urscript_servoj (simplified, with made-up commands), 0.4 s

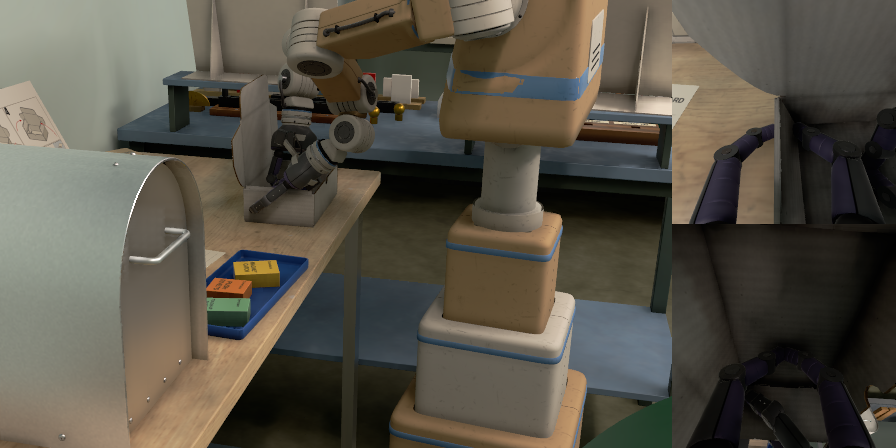R joints 77 -5 -103 48 -60 9 -45, 435 -12 18, -4 29 -96, -99 -17 -1, 0, tips 0 -5 144, 0 4 145. L joints 76 -11 -125 82 -74 -58 -67, 460 86 32, 76 11 -64, 14 -99 0, 13, tips 0 17 145, 0 -13 144. Torso joints 537. Base. Camera -249 1589 580, 32 -89 -33, -94 -35 2
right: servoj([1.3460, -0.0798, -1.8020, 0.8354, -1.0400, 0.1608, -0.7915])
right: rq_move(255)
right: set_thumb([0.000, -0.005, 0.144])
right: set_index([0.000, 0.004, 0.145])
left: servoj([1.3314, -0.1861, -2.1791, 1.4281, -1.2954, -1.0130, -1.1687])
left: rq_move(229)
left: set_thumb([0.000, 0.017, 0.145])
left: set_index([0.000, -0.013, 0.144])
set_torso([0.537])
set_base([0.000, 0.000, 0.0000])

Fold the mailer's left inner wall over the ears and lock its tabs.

right: servoj([1.3246, -0.0916, -1.8203, 0.8041, -1.0357, 0.1710, -0.8023])
right: set_thumb([0.000, 0.019, 0.129])
right: set_index([0.000, -0.032, 0.119])
left: servoj([1.2537, -0.2165, -2.1956, 1.3582, -1.3493, -1.1411, -1.1214])
left: rq_move(255)
left: set_thumb([0.000, 0.001, 0.139])
left: set_index([0.000, 0.004, 0.137])
set_torso([0.535])
set_base([0.000, 0.000, 0.0003])
